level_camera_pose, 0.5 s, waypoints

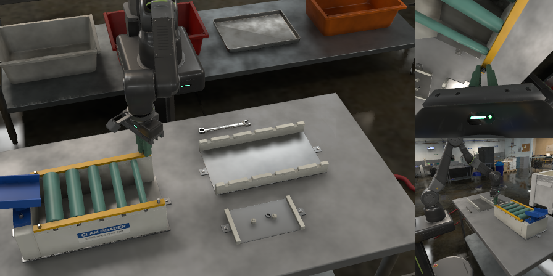R -152 1036 999, 0 100 0, -74 0 68, 12. Base. Camera 1167, 1 70 71, 100 -2 0
R462759500500600500426500568012 B500500500

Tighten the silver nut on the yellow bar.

R462759500500600500486500599000
